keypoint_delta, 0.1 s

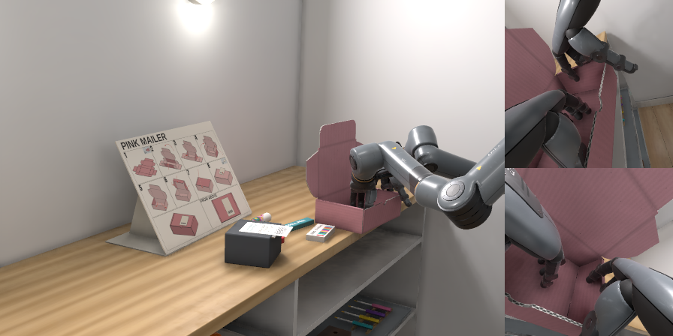R 412 501 1857, 7 99 12, -62 -5 78, 83, tips 19 -31 113, 28 97 125, 6 41 64, -13 51 117. L 338 537 1766, 6 100 0, -6 0 -100, 88, tips 9 4 123, 28 -100 125, 6 -102 124, -17 -100 121. Base. Camera 1406, 0 22 98, 100 -2 0

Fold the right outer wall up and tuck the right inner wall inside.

R491509508502499486523501511t500500500i501505498m500499501r500499497 L502512503505495486504504495t511503501i500500500m500506502r500500500
